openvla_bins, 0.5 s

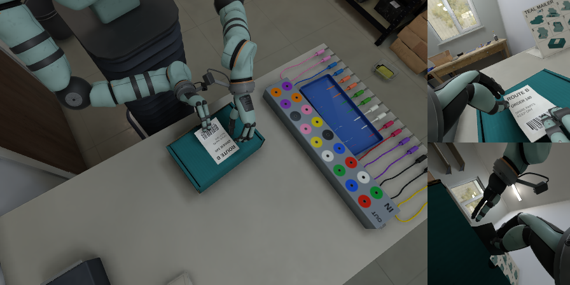R -21 -43 650, 30 95 10, 30 0 -95, 0, tips 15 36 104, 17 44 105, 4 44 106. L 57 -20 627, -28 64 71, -58 -70 41, 14, tips 12 -26 104, 18 -53 105, 4 -53 105. Base. Camera 697, 0 -34 -94

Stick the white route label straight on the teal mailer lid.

128 128 128 128 128 128 0 128 127 129 128 129 128 128 128 128 118 137 128 128 127 125 44 128 128 128 128 128 128 128 128 128 128 128 128
